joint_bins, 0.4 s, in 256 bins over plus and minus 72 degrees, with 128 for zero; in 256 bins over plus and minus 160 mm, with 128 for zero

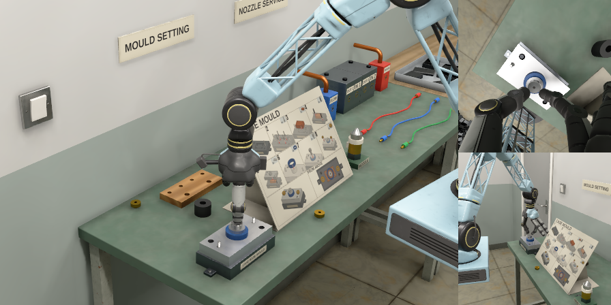R joints -55 28 -10 112 7 41 84, 467 441 132, 0 0 -100, 73 -68 0, 16, tips 0 -21 176, 30 125 157, 0 19 178, -30 125 157. Torso joints 528. Base. Camera -574 1440 1023, 66 -61 -45, -67 -74 2

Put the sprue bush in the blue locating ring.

127 128 128 129 128 127 129 8 128 132 128 128 128 128 128 124 128 128 128 128 128 128 128 128
